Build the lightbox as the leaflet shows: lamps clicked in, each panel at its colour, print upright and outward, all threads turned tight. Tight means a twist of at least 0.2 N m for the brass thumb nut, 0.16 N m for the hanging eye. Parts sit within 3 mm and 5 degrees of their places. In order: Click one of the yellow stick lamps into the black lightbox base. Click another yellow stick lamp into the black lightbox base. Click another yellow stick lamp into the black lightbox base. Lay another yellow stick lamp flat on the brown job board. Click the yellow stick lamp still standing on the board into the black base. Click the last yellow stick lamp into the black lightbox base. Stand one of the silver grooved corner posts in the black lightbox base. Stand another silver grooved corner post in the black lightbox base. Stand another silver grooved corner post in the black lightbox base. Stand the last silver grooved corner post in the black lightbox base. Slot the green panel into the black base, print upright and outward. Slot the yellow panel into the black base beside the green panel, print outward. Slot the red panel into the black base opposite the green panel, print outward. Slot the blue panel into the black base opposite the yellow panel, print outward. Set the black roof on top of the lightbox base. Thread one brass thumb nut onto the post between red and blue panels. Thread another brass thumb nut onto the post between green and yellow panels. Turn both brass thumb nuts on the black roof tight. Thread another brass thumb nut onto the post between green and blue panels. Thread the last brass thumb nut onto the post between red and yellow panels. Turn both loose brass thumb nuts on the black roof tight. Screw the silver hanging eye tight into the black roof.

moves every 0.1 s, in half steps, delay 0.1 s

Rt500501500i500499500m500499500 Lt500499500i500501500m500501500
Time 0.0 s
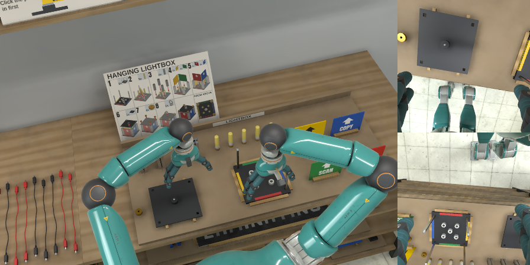C551 R531811447501600500407500464126t500425646i512574647m488574647e600768426 L467830474500600501594499535126t500575645i512426647m488426647e409781426

Rt500509500i500491500m500491500 Lt500491500i500509500m500509500
Rt500512500i500488500m500488500 Lt500488500i500512500m500512500
R500500500500498500500t500511500i500489500m500489500 L500500500500498500500t500489500i500511500m500511500
Rt500508499i500490499m500490499 Lt500491500i500511500m500511500
Rt500507500i500489500m500489500 Lt500493500i500511500m500511500
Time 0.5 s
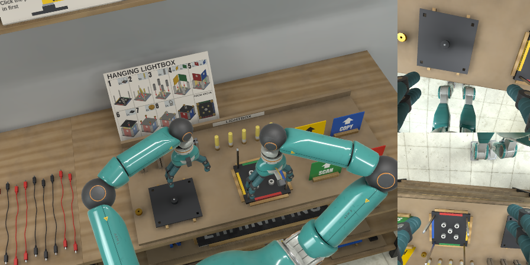C551 R531811447501600500407501463107t500437646i512561647m488561647e600768426 L467830474500600501593499536108t500563646i512438647m488438647e409781426

Rt500506500i500489500m500489500 Lt500494500i500511500m500511500
Rt500506500i500488500m500488500 Lt500494500i500511500m500511500
Rt500507500i500489500m500489500 Lt500494500i500511500m500511500
Rt500507500i500489500m500489500 Lt500493500i500511500m500511500
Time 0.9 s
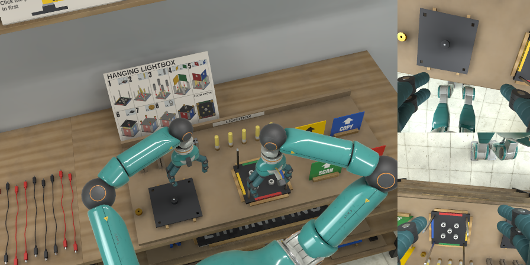C551 R531811447501600500407501463087t500445646i512548647m488548647e600768426 L467830474500600501593499536087t500555646i512451647m488451647e409781426

Rt500508500i500488500m500488500 Lt500492500i500511500m500511500 B501497499
Rt500509500i500490500m500490500 Lt500491500i500511500m500511500 B503493498
Rt500509500i500495500m500495500 Lt500491500i500505500m500505500 B505488496
Rt500509500i500496500m500496500 Lt500491500i500505500m500505500 B507483495
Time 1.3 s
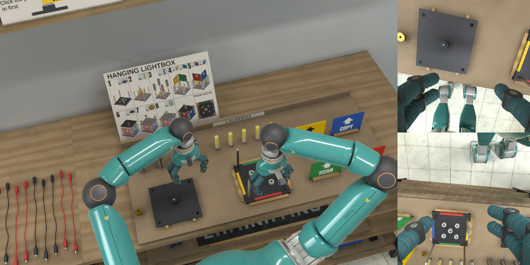C551 R532811448501600500407501464065t500454646i512536647m488536647e603768427 L469830475501600501593499536066t500546646i512464647m488464647e412781429

Rt500509500 Lt500491500 B508479494
Rt500503499i500496499m500496499 Lt500499499 B509475493
Rt500501500i500499500m500499500 Lt500492499i500508499m500508499 B510471491
Rt500503500i500498500m500498500 Lt500496500i500501500m500501500 B512469490
